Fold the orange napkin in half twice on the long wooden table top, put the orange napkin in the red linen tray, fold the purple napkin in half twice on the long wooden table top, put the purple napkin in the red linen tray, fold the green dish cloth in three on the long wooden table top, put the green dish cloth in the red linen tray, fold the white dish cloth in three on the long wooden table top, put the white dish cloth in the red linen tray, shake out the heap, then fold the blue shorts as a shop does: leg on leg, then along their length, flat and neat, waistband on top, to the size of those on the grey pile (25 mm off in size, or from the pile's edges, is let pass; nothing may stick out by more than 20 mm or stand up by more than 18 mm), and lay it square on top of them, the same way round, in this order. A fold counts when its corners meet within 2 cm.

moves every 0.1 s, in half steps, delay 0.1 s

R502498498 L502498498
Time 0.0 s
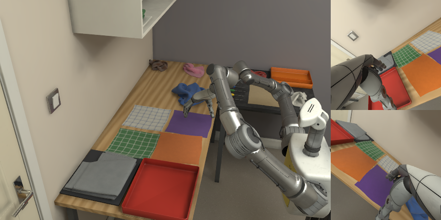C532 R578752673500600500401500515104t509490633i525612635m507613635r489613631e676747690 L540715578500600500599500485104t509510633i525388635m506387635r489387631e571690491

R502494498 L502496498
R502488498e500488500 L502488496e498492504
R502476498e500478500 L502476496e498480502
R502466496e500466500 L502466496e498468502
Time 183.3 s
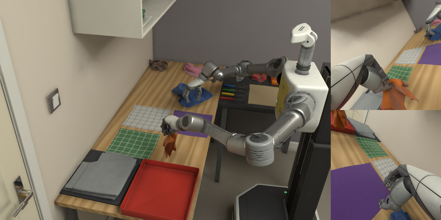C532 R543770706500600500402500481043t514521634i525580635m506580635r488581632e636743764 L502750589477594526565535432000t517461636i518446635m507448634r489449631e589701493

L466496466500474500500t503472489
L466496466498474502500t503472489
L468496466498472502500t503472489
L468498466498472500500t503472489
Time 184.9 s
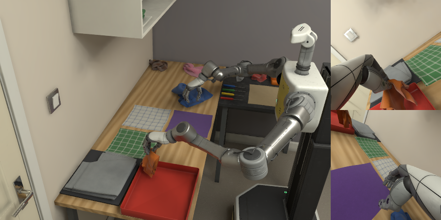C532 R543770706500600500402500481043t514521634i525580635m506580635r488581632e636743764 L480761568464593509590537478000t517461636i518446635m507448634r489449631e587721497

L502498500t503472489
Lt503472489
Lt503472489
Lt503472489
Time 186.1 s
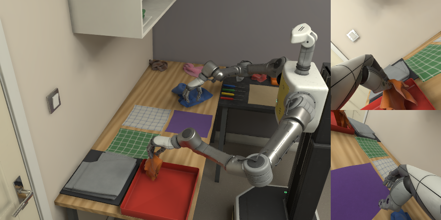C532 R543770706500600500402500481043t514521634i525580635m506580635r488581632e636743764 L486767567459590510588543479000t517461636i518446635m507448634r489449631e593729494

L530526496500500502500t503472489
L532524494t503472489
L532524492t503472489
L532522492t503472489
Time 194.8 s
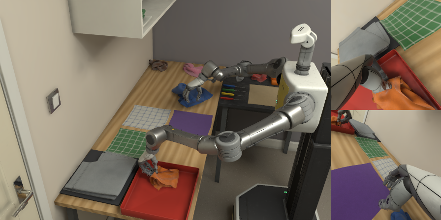C532 R543770706500600500402500481043t514521634i525580635m506580635r488581632e635743764 L483793564538592491589461478000t517461636i518446635m507448634r489449631e566721526

L492508502t503473490
L498502500t503473490
Lt503473490e496496510
Lt503473490
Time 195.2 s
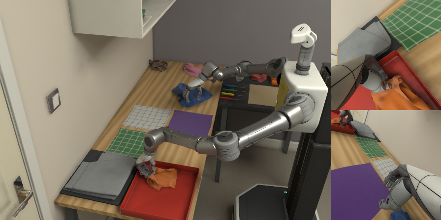C532 R543770706500600500402500481043t514521634i525580635m506580635r488581632e636743764 L482795565537592491590462478000t517461636i518446635m507448634r489449631e565722527

Lt503473490
Lt503473490
L504494500502502502500t503473490
L508482498502506502500t503473490
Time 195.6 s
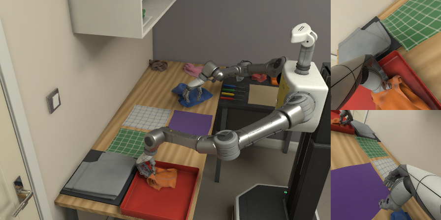C532 R543770706500600500402500481043t514521634i525580635m506580635r488581632e636743764 L482795565537593491590462478000t517461636i518446635m507448634r489449631e566721526

L514470496502510504500t503473490
L518456496502516506500t503473490
L522448494502520506500t503473490
L524442494504524506500t503473490
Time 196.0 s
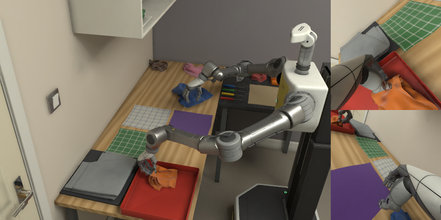C532 R543770706500600500402500481043t514521634i525580635m506580635r488581632e636743764 L484788564532594489589466469000t517461636i518446635m507448634r489449631e568717519

L526444494504526508500t503473490
L526448494504526508500t503473490
L524456494504526506500t503473490
L522464496504526504500t503473490
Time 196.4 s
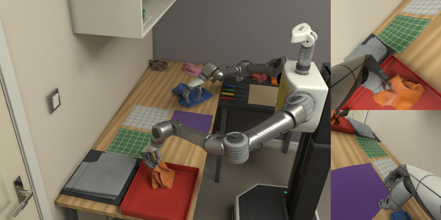C532 R543770706500600500402500481043t514521634i525580635m506580635r488581632e636743764 L489777563524596486583472452000t517461636i518446635m507448634r489449631e573712511

L522470496504528502500t503473490
L522472498504528502500t503473490
L522474496504528500500t503473490e506480490
L522474498504528500500t503473490e506486492
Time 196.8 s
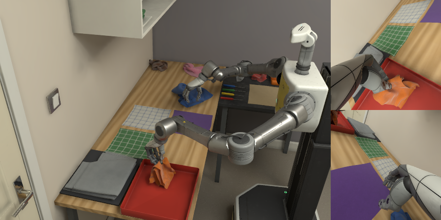C532 R543770706500600500402500481043t514521634i525580635m506580635r488581632e636743764 L493771562518597484572475436000t517461636i518446635m507448634r489449631e576709507

L522474496504528500500t503473490e504492494
L522476498502528500500t503473490e506492494
L520478498502528500500t503473490e504490496
L520478498504528502500t503473490
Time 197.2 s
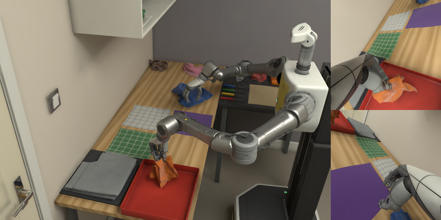C532 R543770705500600500402500481043t514521634i525580635m506580635r488581632e636743764 L497766561514597482557477421000t517461636i518446635m507448634r489449631e578706504

L520480498504530502500t503473490
L520484496502530500500t503473490
L518486498502528500500t503473489
L518486498502528500500t503473489
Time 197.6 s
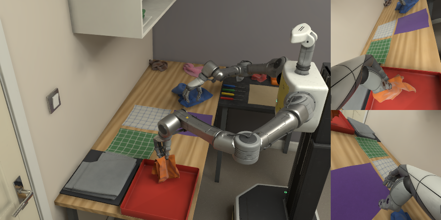C532 R543770706500600500402500481043t514521634i525580635m506580635r488581632e636743764 L500763561509598482539480410000t517461636i518446635m507448634r489449631e579705502

L520488498502528500500t503473490
L518490498504528500500t503472490
L518492498504528500500t503472490
L518496500500526500500t503472489
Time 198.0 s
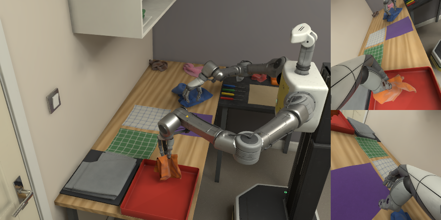C532 R543770706500600500402500481043t514521634i525580635m506580635r488581632e636743764 L503761560504598483520482404000t517461636i518446635m507448634r489449631e580705502

L520502508498524500500t503473489
L522506524496522500500t503473489
L524512540494520500500t503473489
L526518554492518500500t503473490
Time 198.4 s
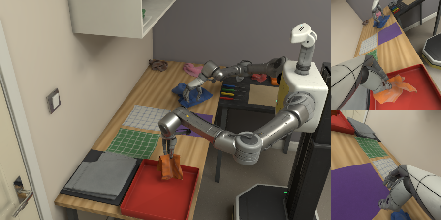C532 R543770705500600500402500481043t514521634i525580635m506580635r488581632e636743764 L507762563501598480503480402000t517461636i518446635m507448634r489449631e578706503

L526522562494520500500t503472490e476510530
L524522564494520500500t503472490
L520522564494516500500t503472489
L518524558492510500500t503473489
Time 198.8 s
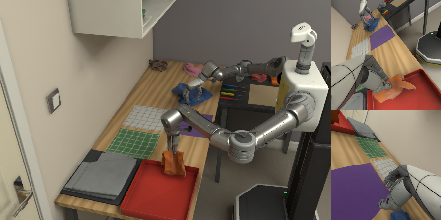C532 R543770706500600500402500481043t514521634i525580635m506580635r488581632e636743764 L512767576497597475489475404000t517461636i518445635m507448634r489449631e574709510

L514524552492506500500t503473489
L514526550494502502500t503473489
L514528548494500502500t503473490
L512528548492500502500t503473490
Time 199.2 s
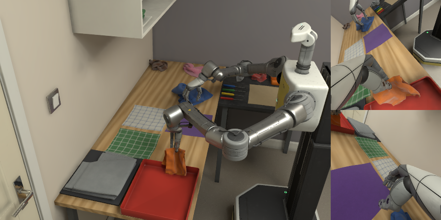C532 R543770706500600500402500481043t514521634i525580635m506580635r488581632e636743764 L515773587496595470486470406000t517461636i518446635m507448634r489449631e570712516

L512528548492500502500t503473490
L512528550492500502500t503472490
L512528548494500502500t503472490e478512542
L512526548496500502500t503473489
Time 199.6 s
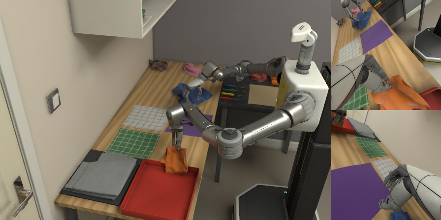C532 R543770706500600500402500481043t514521634i525580635m506580635r488581632e636743764 L517779597496593464486464408000t517461636i518445635m507448634r489449631e565715525

L512526548496500502500t503473489
L514528548t503473489
L514528548498500500500t503473490
L514528548t503473490
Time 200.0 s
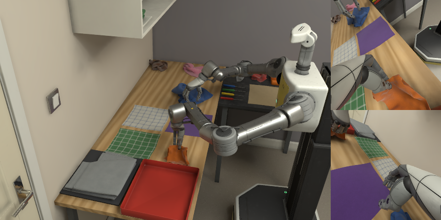C532 R543770706500600500402500481043t514521634i525580635m506580635r488581632e636743764 L519785607495592462486461409000t517461636i518446635m507448634r489449631e562719533

L512526548498502502500t503473490
L512522548t503473490
L510518550t503473490
L510514552500500500500t503473490
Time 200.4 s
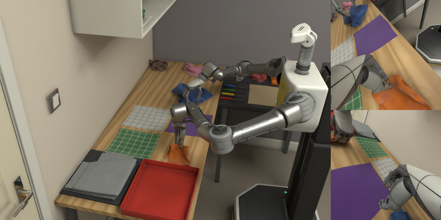C532 R543770706500600500402500481043t514521634i525580635m506580635r488581632e636743764 L521791618494592460486460410000t517461636i518446635m507448634r489449631e560723542

L510512552t503473490
L510510552t503473490
L510508552500500502500t503473490
L510506554t503473490
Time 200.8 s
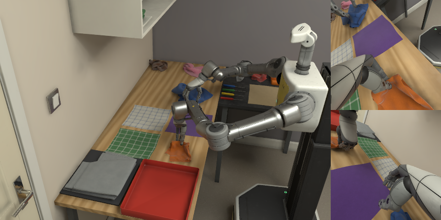C532 R543770706500600500402500481043t514521634i525580635m506580635r488581632e636743764 L523794630495591460486460410000t517461636i518446635m507448634r489449631e559726552

L510506552t503473490
L510504548t503473490
L508502540t503473490
L506500530t503473490e498498530
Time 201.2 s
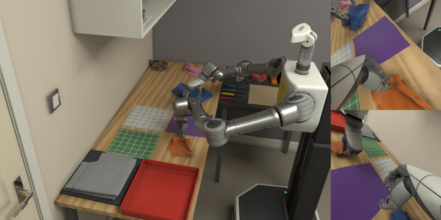C532 R543770706500600500402500481043t514521634i525580635m506580635r488581632e636743764 L525795641495591459486459410000t517461636i518446635m507448634r489449631e558727561

L506498520t503473490
Lt503473490
Lt503473490
Lt503473490
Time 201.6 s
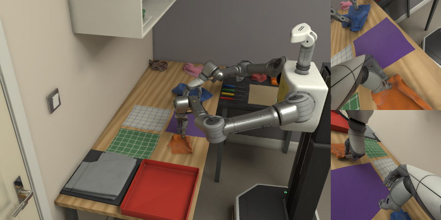C532 R543770706500600500402500481043t514521634i525580635m506580635r488581632e636743764 L526795644494591460486459410000t517461636i518446635m507448634r489449631e558727563

Lt503473490
Lt503473490
Lt503473490m499504498
Lt502481492i504510496m500499499r500495501
L502496498t500498497i505498500m500486502r500484501
L502494496t498511499i504483501m500482501r500480500
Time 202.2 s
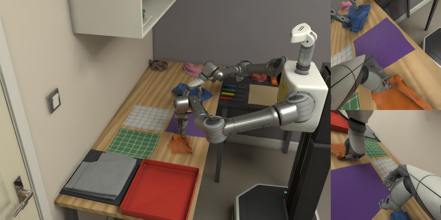C532 R543770706500600500402500481043t514521634i525580635m506580635r488581632e636743764 L526795644494591460486459410000t517459634i523444636m507444634r489443632e558727563

L500492496t497516499i502480500m500485500r500486500
L500492494t498514501i502481500m500489500r500490500
L500492494t499506500i501493499
L502492496
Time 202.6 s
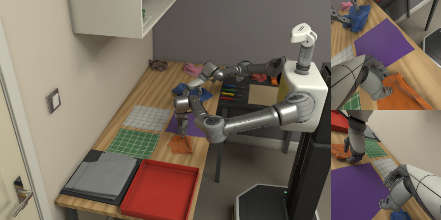C532 R543770706500600500402500481043t514521634i525580635m506580635r488581632e636743764 L525794644494591460486459410033t515474634i525424636m507426635r489426632e558726562

L502494496
hold
hold
Lt500499500
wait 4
L502496496
hold
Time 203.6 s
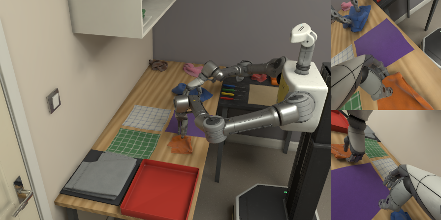C532 R543770706500600500402500481043t514521634i525580635m506580635r488581632e636743764 L525793643494591460486459410032t515473634i525425635m507425635r489425632e558726562

hold
hold
R502500492500496500500t500501500i500499500m500499500r500499500 L502492496502500500500t499504500i500497500m500496500r500496499
R500500484500490500500 L500484492506500500500i500496500r500495499
R500500474500482500500 L498474486510500498500r500496500
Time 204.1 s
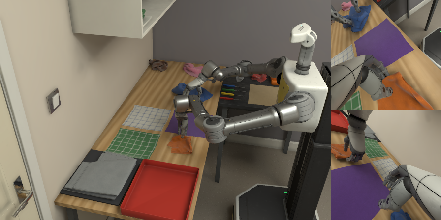C532 R543770705500600500402500479042t514521634i525579635m506579635r488581632e635743763 L525792643494592461486460409036t514475634i525423635m507423635r489423631e558725560

R500502466500476500500 L498468484512500498500
R498504462500474500500 L496464480516500498500t500501500m500499500
R498504460500472500500 L494466478516500498500
R498504458500470500500 L492470476516500496500
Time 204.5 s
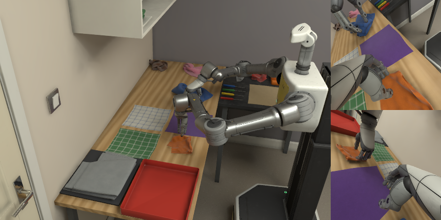C532 R542771698500600500408500462041t514522634i525579635m506579635r488580632e631743762 L524786640495595470485470406040t514477634i525421635m507421635r489420632e558724552

R498504458500468500500 L492476476514500496500
R498504458500470500500 L490480476512500498500
R498504458498470500500 L488482476510500498500
R498504458498470502500 L486484474508498498500
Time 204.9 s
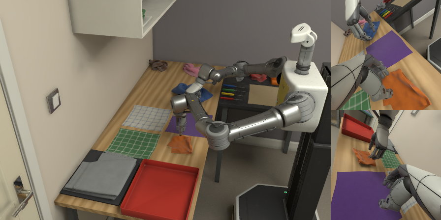C532 R541773689500600500419500442041t514522634i525579635m506579635r488580632e626742760 L522781636497598479485479403041t514478634i525421635m507421635r489420632e560724545

R498504458500470502500 L482484474508500500500
R500504458500468500500 L480486472508500500500
R498502458500468500500 L478488470508500498500
R498504458500470500500 L476490470508500498500
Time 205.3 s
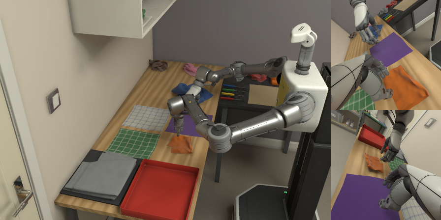C532 R541774681500600500434500425041t514522634i525579635m506579635r488580632e620741756 L518778631498599485485485402041t514478634i525421635m507421635r489420632e561723541

R498504458500470500500 L474488470508500498500
R498504460500470500500 L472488470508500500500
R498504458498470500500 L470490470508500500500
R498504458498470500500 L468492468510500498500
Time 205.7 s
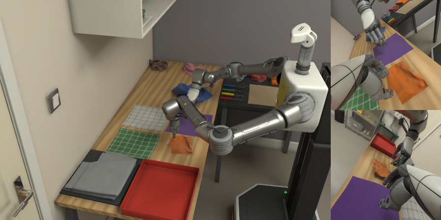C532 R540775672500600500453500412041t514522634i525579635m506579635r488580632e613741751 L512777625499600491485491402041t514478634i525421635m507421635r489420632e562723538

R498504460500470500500 L468494466510500498500e500494496
R498504464500472500500 L468496468508500500500e498496502
R500504466500476500500 L470496472506500500500
R500502474500480502500 L478496478504500500500
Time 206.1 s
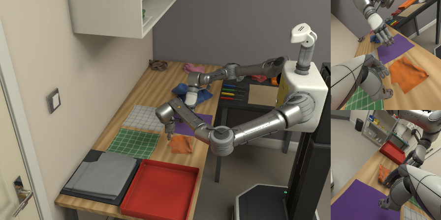C532 R539777664500600500472500404041t514522634i525579635m506579635r488580632e607740746 L504776619500600498484498401041t514478634i525421635m507421635r489420632e562723537

R502500482500486500500 L484498484504498500500
R502498490 L492498492
R502498496500498500500 L498498496500500500500
hold
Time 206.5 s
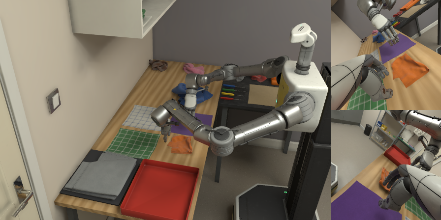C532 R538777661500600500481500402041t514522634i525579635m506579635r488580632e605740744 L501776616501600501485501401041t514478634i525421635m507421635r489420632e562723537

hold
hold
L504498500
R502498494t499497499i500504500m500504500r500503500 L504500502t501497500i500503500m500504500r500504500
R502498488 L502502506t501495500i500505500m500505500r500505500
